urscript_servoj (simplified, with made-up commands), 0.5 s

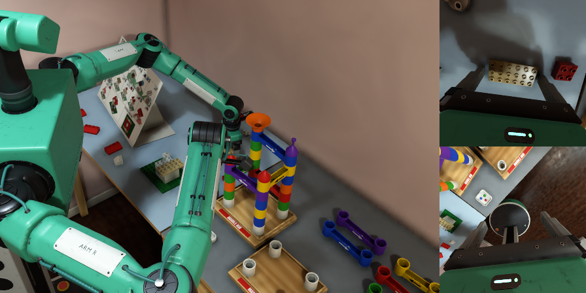R joints 96 39 -82 117 99 -98 79, 485 -129 368, 0 0 -100, 0 -100 0, 110. L joints 72 55 -103 75 86 -60 37, 612 461 16, 0 0 -100, 25 -97 0, 110. Torso joints 670. Base. Camera 436 -921 1234, 7 75 -65, 100 -8 2
right: servoj([1.6716, 0.6806, -1.4397, 2.0463, 1.7293, -1.7074, 1.3826])
right: rq_move(0)
left: servoj([1.2574, 0.9557, -1.7984, 1.3123, 1.5068, -1.0549, 0.6476])
left: rq_move(1)
set_torso([0.670])
set_base([0.000, 0.000, 0.0000])

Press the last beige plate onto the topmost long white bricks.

left: servoj([1.2512, 0.9529, -1.7976, 1.3060, 1.5062, -1.0499, 0.6453])
set_base([0.000, 0.000, -0.0004])
